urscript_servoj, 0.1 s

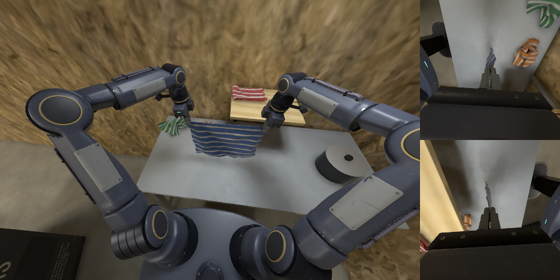R joints 15 31 38 83 -33 79 -62, 504 -172 321, 0 10 -99, -100 0 0, 2. L joints 20 32 44 83 -35 80 -60, 503 179 323, 1 -11 -99, 100 1 0, 2. Torso joints 584. Base. Head 8 52. Camera 48 11 791, 61 9 -79, 14 -99 0
servoj([0.2624, 0.5497, 0.6602, 1.4433, -0.5741, 1.3740, -1.0881]) # right
rq_move(251) # right
servoj([0.3491, 0.5644, 0.7722, 1.4504, -0.6190, 1.3919, -1.0546]) # left
rq_move(251) # left
set_torso([0.584])
set_base([0.000, 0.000, 0.0000])
set_head([0.1405, 0.9072])

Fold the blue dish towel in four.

servoj([0.2622, 0.5486, 0.6600, 1.4438, -0.5745, 1.3738, -1.0870]) # right
rq_move(255) # right
servoj([0.3478, 0.5646, 0.7713, 1.4495, -0.6200, 1.3932, -1.0533]) # left
rq_move(255) # left
set_base([0.000, 0.000, 0.0001])
set_head([0.1379, 0.9065])
